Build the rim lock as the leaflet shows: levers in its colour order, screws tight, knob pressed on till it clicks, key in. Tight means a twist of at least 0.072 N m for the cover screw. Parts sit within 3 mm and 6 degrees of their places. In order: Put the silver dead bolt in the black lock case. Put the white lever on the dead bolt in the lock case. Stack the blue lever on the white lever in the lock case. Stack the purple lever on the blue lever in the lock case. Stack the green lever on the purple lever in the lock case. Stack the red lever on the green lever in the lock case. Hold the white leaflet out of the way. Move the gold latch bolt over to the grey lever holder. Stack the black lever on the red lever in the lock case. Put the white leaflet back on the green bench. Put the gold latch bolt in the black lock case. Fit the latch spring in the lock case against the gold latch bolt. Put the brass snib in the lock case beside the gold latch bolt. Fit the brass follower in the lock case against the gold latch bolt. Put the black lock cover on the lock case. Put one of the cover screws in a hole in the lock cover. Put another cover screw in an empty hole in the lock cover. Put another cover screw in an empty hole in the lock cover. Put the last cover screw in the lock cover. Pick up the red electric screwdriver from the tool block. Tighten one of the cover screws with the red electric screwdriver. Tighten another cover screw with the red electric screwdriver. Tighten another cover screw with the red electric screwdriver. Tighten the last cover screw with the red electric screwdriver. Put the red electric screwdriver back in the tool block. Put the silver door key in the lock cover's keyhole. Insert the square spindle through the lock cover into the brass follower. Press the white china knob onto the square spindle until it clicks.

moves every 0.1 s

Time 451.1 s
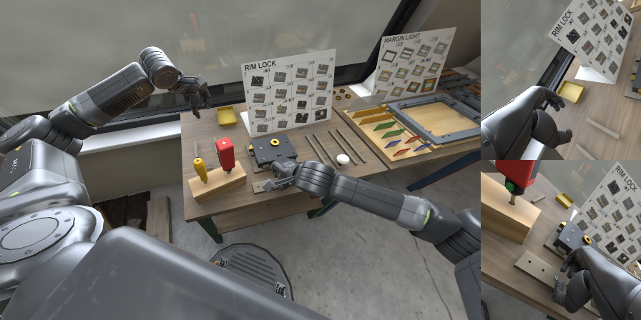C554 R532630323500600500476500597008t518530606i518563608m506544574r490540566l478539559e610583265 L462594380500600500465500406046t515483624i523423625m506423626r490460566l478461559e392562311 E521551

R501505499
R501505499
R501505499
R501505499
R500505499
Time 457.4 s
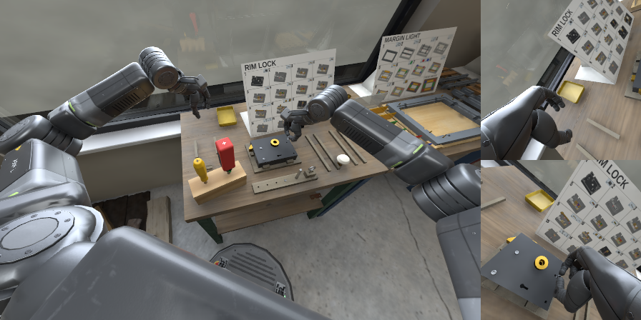C554 R546616363501599488475512596000t518536606i519555607m506545564r490542557l478542552e598569282 L462594380500600500465500406046t515483624i523423625m506423626r490460566l478461559e392562311 E521551

R505515510500501500500
R502510503
R501506500
hold
hold
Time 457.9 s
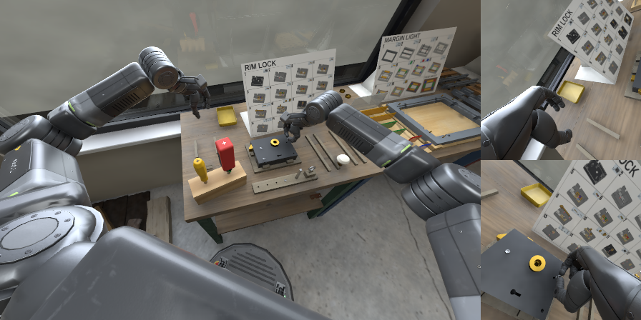C554 R547621366501599487476513596000t518536606i519555607m506545564r490542557l478542552e596571283 L462594380500600500465500406046t515483624i523423625m506423626r490460566l478461559e392562311 E521551

hold
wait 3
Rt501504498i500497499
hold
hold
R499501497
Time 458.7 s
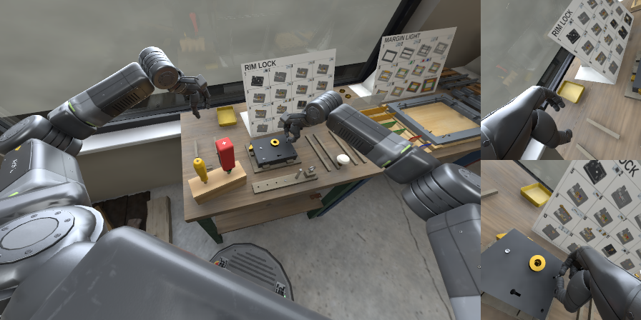C554 R547621366501599487476512596000t518536606i519555608m506545564r490542557l478542552e596571282 L462594380500600500465500406046t515483624i523423625m506423626r490460566l478461559e392562311 E521551

R498504496
hold
R500501498
R500500499
R501501500
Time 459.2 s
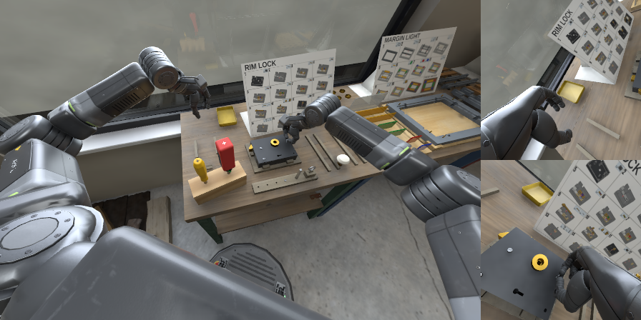C554 R547622366501599487476512596000t518536606i519555608m506545564r490542557l478542552e596572282 L462594380500600500465500406046t515483624i523423625m506423626r490460566l478461559e392562311 E521551

hold
hold
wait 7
R501499500
hold
R500499499
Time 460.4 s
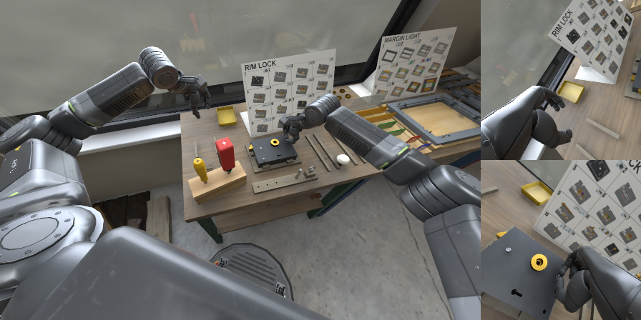C554 R547623366501599487476512596000t518536606i519555608m506545564r490542557l478542552e595572282 L462594380500600500465500406046t515483624i523423625m506423626r490460566l478461559e392562311 E521551

hold
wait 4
R501499499
R501500499
hold
R501500499
